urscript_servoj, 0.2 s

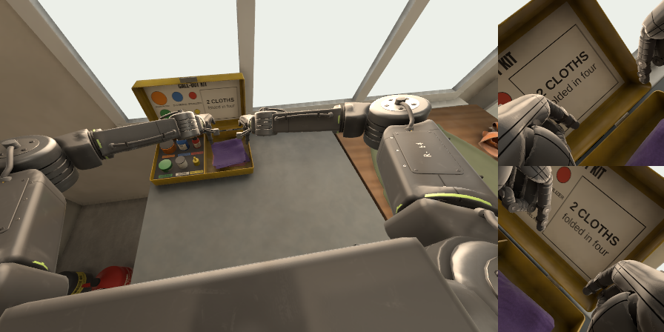R joints 83 32 -106 94 32 -44 83, 612 -60 103, 17 15 -97, 96 19 20, 55, tips 12 -6 104, 13 85 105, 5 37 62, -8 34 55, -18 33 50. L joints 80 32 -100 92 33 -47 78, 625 63 117, 18 -14 -97, -96 16 -21, 56, tips 12 7 104, 13 -85 105, 6 -36 62, -8 -34 56, -18 -33 50. Torso joints 738. Base. Head -9 56. Camera 125 -10 596, 55 -8 -83, -15 -99 0
servoj([1.4443, 0.5626, -1.8495, 1.6379, 0.5498, -0.7763, 1.4495]) # right
rq_move(82) # right
set_thumb([0.012, -0.006, 0.104]) # right
set_index([0.013, 0.085, 0.105]) # right
set_middle([0.005, 0.037, 0.062]) # right
set_ring([-0.008, 0.034, 0.055]) # right
set_little([-0.018, 0.033, 0.050]) # right
servoj([1.3976, 0.5628, -1.7386, 1.6095, 0.5805, -0.8283, 1.3641]) # left
rq_move(79) # left
set_thumb([0.012, 0.007, 0.104]) # left
set_index([0.013, -0.085, 0.105]) # left
set_middle([0.006, -0.036, 0.062]) # left
set_ring([-0.008, -0.034, 0.056]) # left
set_little([-0.018, -0.033, 0.050]) # left
set_torso([0.738])
set_base([0.000, 0.000, 0.0000])
set_head([-0.1487, 0.9807])

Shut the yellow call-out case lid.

servoj([1.5477, 0.7252, -1.8955, 1.8347, 0.6682, -0.7901, 1.3260]) # right
rq_move(62) # right
set_thumb([0.012, -0.011, 0.104]) # right
set_index([0.013, 0.090, 0.104]) # right
set_middle([0.005, 0.037, 0.061]) # right
set_little([-0.017, 0.033, 0.050]) # right
servoj([1.5334, 0.5963, -1.7225, 1.6775, 0.7234, -0.9599, 1.3172]) # left
rq_move(68) # left
set_thumb([0.012, 0.010, 0.103]) # left
set_index([0.013, -0.089, 0.104]) # left
set_torso([0.741])
